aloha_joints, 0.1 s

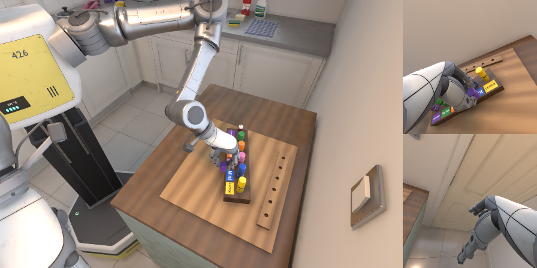R joints 81 37 -47 92 -126 97 -120, 661 -26 327, 0 0 -100, 100 0 0, 104, tips 9 -10 133, 25 112 135, 7 113 135, -11 113 131. L joints 80 78 -109 127 39 -75 129, 579 386 116, 1 0 -100, -70 -72 -1, 15, tips 16 -34 134, 26 -67 135, 6 -64 135, -11 -46 60. Torso joints 813. Base. Camera 843 67 699, -52 44 -73, 64 77 0
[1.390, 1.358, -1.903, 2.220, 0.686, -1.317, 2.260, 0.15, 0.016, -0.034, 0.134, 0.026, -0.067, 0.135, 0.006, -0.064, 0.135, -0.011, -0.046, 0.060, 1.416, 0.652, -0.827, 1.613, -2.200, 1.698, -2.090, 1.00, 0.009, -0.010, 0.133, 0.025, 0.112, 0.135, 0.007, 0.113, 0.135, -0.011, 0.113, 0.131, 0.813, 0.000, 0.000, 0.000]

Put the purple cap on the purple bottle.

[1.376, 1.514, -1.914, 2.263, 0.645, -1.240, 2.172, 0.00, 0.016, -0.049, 0.130, 0.025, -0.060, 0.133, 0.006, -0.059, 0.133, -0.011, -0.046, 0.060, 1.415, 0.653, -0.828, 1.614, -2.201, 1.698, -2.090, 1.00, 0.009, -0.010, 0.133, 0.025, 0.112, 0.135, 0.007, 0.113, 0.135, -0.011, 0.113, 0.131, 0.813, 0.000, 0.000, 0.000]
